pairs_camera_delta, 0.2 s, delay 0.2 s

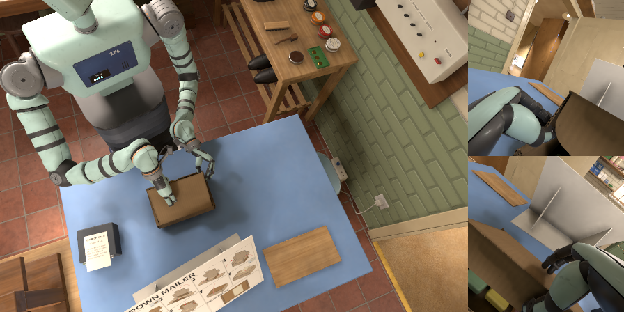R -218 125 1051, 6 30 95, 37 88 -30, 53, tips 13 4 104, 18 70 105, 3 69 105. L -108 82 1112, -5 100 -7, -100 -5 4, 0, tips 11 -30 104, 17 -43 106, 3 -43 105. Base. Camera 2031, 8 -35 -93

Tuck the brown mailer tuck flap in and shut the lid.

R: position x=+0 y=+2 z=+1 rotation rx=-0.6 ry=+0.3 rz=-0.4 grip=-19 thumb thumb_x=+0 thumb_y=+13 thumb_z=+0 index index_x=+0 index_y=+0 index_z=+0 middle middle_x=+0 middle_y=+0 middle_z=+0 | L: position x=+0 y=+0 z=+0 rotation rx=+0.1 ry=+0.2 rz=+0.4 thumb thumb_x=-1 thumb_y=-9 thumb_z=-2 index index_x=+0 index_y=+7 index_z=-2 middle middle_x=+0 middle_y=+1 middle_z=+0 | base forward=+0 left=+0 turn_left=+0.0
